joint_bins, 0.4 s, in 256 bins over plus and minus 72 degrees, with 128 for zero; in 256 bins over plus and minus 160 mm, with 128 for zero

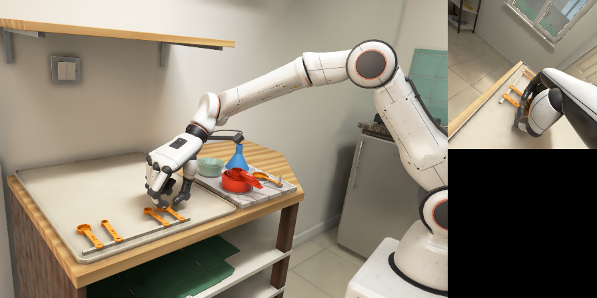R joints -15 31 88 32 69 -120, 616 323 905, 0 12 -99, 1 99 12, 5, tips 24 47 154, 25 86 157, 9 62 105, -14 57 94, -30 55 84. Torso joints 441. Base. Camera 13 876 1328, 60 -75 -30, -76 -64 9

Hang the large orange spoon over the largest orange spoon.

128 130 130 130 126 126 10 128 128 128 128 128 128 128 128 128 128 128 128 128 128 128 128 128 128 128
